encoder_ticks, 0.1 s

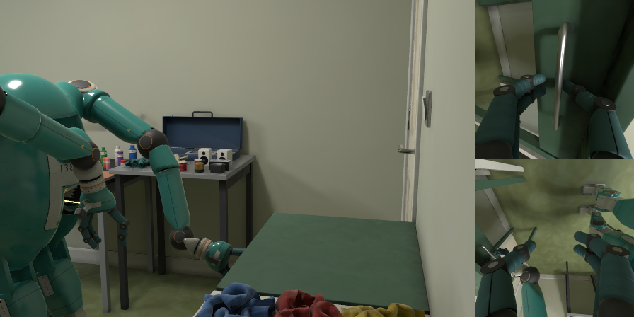R joints 90 69 -103 133 71 -49 -93, 326 -150 867, 9 23 -97, -100 1 -9, 60, tips 0 -39 145, 12 38 146, -12 38 146. L joints 81 2 -146 48 -165 50 154, 654 62 727, 93 -1 -37, 37 0 93, 25, tips 0 20 145, 12 -22 147, -12 -21 146. Torso joints 488. Base. Camera 991 -1284 1299, -27 95 -17, 96 27 -1
3070,2829,880,3559,2861,1490,994,60,0,-39,145,12,38,146,-12,38,146,2970,2075,389,2595,167,2618,3799,25,0,20,145,12,-22,147,-12,-21,146,488,0,0,2048

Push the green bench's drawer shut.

3067,2827,879,3555,2863,1493,990,60,0,-39,145,12,38,147,-12,39,147,2967,2074,389,2574,171,2602,3790,49,0,45,148,12,-22,147,-12,-21,146,488,0,0,2048
